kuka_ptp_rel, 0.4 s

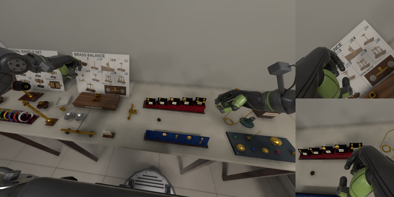R joints -1 92 13 132 94 -57 76, 382 -240 234, -4 66 -75, 94 -23 -25, 9, tips 18 29 105, 18 62 107, 6 44 74, -10 40 65, -21 39 59. L joints 20 79 2 109 77 -56 11, 502 411 270, 37 -7 -93, -91 17 -37, 6, tips 18 -32 106, 18 -63 108, 6 -43 74, -10 -40 66, -22 -40 59. Torso joints 445. Base. Camera 101 9 553, 68 8 -73, 11 -99 0

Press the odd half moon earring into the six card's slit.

R: PTP_REL {A1 -16.07, A2 19.83, A3 7.72, A4 -2.80, A5 14.06, A6 6.55, A7 -9.05}
R: GRIP(11.7)
R: SET_ring({ring_x -0.7, ring_y 0.1, ring_z 1.0})
L: PTP_REL {A1 0.40, A2 0.06, A3 -0.34, A4 -0.01, A5 0.02, A6 -0.05, A7 0.06}
L: GRIP(6.2)
